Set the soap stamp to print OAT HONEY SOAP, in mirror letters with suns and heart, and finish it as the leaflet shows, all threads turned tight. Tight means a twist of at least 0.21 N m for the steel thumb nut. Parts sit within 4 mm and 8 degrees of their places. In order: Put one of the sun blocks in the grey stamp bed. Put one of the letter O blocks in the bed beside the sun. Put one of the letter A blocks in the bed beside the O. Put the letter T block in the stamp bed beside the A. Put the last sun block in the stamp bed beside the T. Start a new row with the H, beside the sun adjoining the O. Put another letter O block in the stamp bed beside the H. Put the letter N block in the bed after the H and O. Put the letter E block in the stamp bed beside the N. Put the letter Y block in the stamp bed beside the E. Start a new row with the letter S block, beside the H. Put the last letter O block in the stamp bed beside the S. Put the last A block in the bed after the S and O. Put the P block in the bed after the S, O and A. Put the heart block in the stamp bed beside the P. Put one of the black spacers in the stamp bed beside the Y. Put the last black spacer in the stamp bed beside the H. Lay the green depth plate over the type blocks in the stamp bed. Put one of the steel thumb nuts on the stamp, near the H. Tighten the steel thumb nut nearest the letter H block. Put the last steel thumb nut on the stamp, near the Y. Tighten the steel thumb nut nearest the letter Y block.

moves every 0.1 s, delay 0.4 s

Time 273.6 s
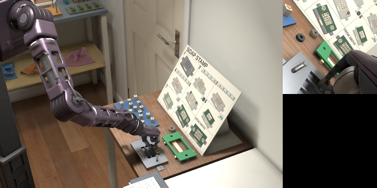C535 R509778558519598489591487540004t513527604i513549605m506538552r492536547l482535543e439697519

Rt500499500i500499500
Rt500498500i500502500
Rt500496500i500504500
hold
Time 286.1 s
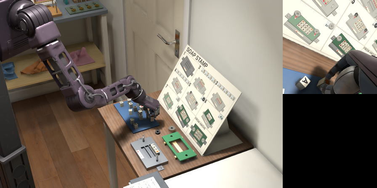C535 R509775603502600500600498499002t513528604i513550605m506537558r492533552l483533547e445714551

R492499442494480489500
R493504446494481490500m500501498r500501498l500501499
R494512451495485491500
R496519464496490494500
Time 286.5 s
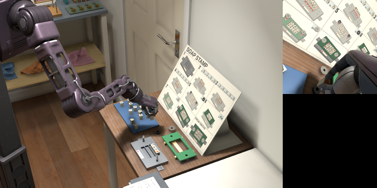C535 R508766589512599497598489515002t513528604i513550605m506537555r492533550l482533545e444707535

R497524481497494497500
R499521495
R499512501
hold
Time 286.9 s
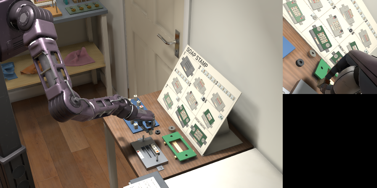C535 R505769568525597494590478538003t513528604i513550605m506538553r492534548l482534544e438697517

hold
R501502499501501498500
R503504498
R502505499
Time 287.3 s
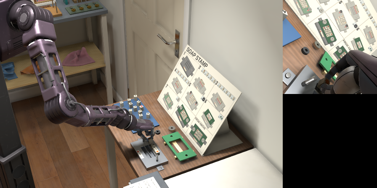C535 R505775565527596493588478542003t513528604i513550605m506538553r492534548l482534544e434700518

R501503500
R498502500
R497502499
R499503501498501504500
